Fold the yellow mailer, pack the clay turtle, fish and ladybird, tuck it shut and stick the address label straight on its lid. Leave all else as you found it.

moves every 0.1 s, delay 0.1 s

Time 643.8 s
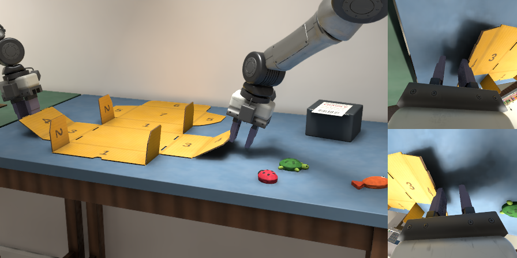C517 R521594532472596509590529468029e566503469 L384594581528595490590470469030e322488564

R475483509506501517500 L525484491494501484500
R470484511504501512500 L530484489496500489500e502500502
R469486512e497502512 L532486488498500494500
R468489513500500499500 L533489489500501500500
R466491513499500495500 L534492488501501505500
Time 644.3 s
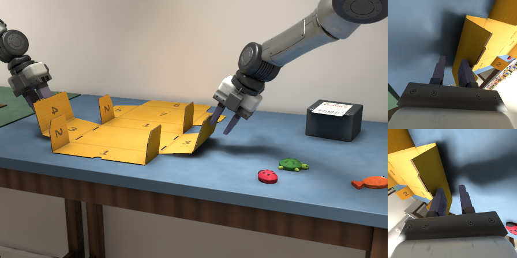C517 R508586536454587516582549470029e566503468 L397586576547587484582451471030e321488563

R467494512497500491500 L533493488503500509500
R468495511496500489500 L532494488504500512500
R470496510496500488500 L529496489504500513500
R476495509496500488500 L523496492504500512500
R497491502497500490500 L503491499504500509500
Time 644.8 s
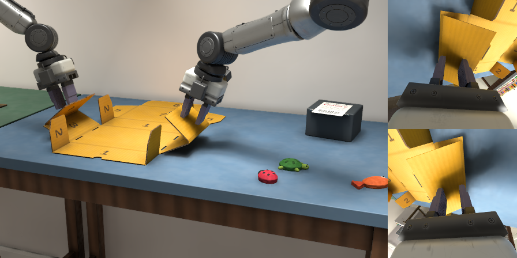C517 R492583542470595510589532468029e560508482 L413583570530595489589468469030e335487572

R519487494497500493500 L482486507503500507500e491484501
R535483487497500494500 L466483512502500506500e479478496
R539481486498500494500 L462482513502501506500e474477493
R537481487498500492500 L462482513502501508500
R532484488497500492500 L467484511502500508500
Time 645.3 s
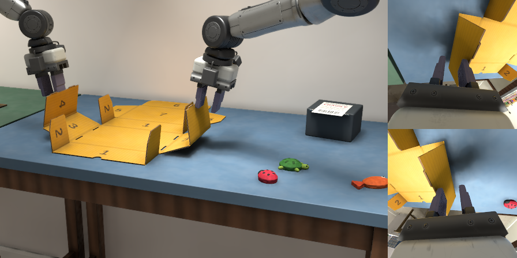C517 R505575538483598506593518467030e564502480 L401575575517598494593482467030e330480572

R524487492497500493500e509484493 L476487509502500507500
R517492494498500495500e506488497 L484491506502500505500
R508496497 L492496503501500503500
hold
R500500500
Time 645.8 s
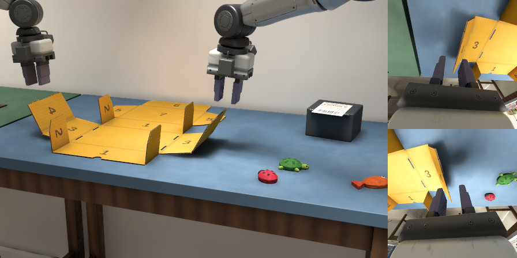C517 R514570534492600503594509467030e568495476 L392570578508600497594491467030e324474569

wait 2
L500500500
R490499495503500497500 L503498497501504500500
R472498487508500493500 L509494491504511501500
R457498480512500490500 L512492485505516502500
R452498478514501489500 L513492483506517502500e507505503
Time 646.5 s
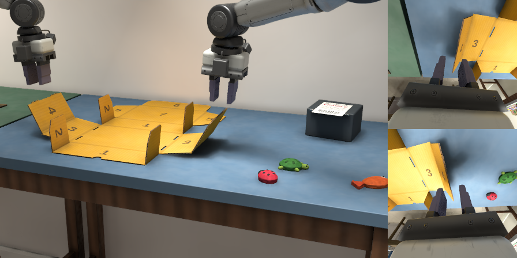C517 R509570532496600508594506467030e568497477 L393569576508600499591493460030e324474569

R454499479515501490500 L514493484506518501500e506507502
R456501479516500492500 L515494483505518501500e510506504
R457506478516500494500 L516495483505518502500
R458512477516500495500 L515495484505517502500
R461516477515500495500 L515496484505517502500
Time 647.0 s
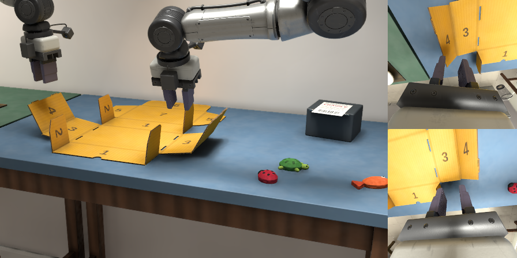C517 R485570521512593534594500467030e556513480 L401565568505600507574501433030e329476572

R466518479513500495500e468535498 L515497483504517502500
R474515484510500496500e474526499 L516498483504517502500
R483511490507500497500e482517499 L516499484504517502500
R491506494504500499500 L517501484504517502500
R497503497 L517504483503517502500
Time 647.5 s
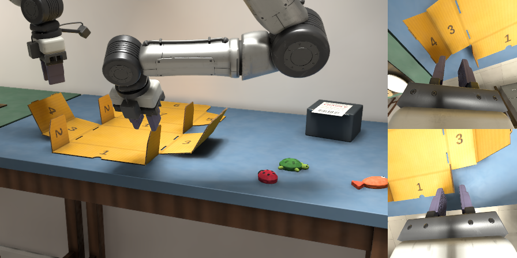C517 R469578511519583553594500467030e541529479 L408564559504599513550509414030e339478576

L517505483503517502500
L517505483504517503500e525515504
L517506483504517503500e523518502
L518507483503517502500e527515502
L518508484503518502500
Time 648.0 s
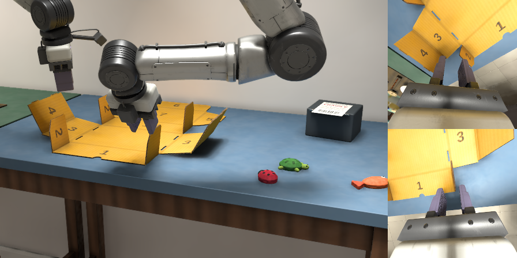C517 R468579510519582554594500467030e541530479 L417567550505598518520517404030e353485579

R500500501 L518509484504518503500
L518510483504518503500
L518510482503518503500e525518496
L517510484503517502500e520519494
L514510486502515502500
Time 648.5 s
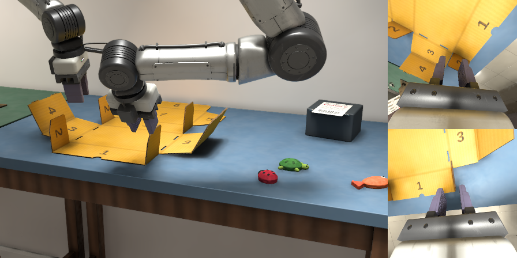C517 R469579511519582554594500467030e541530479 L427571541507597523487523404030e368491580

L512508489502512502500
L509505493502508502500
L505503496501504501500
hold
hold
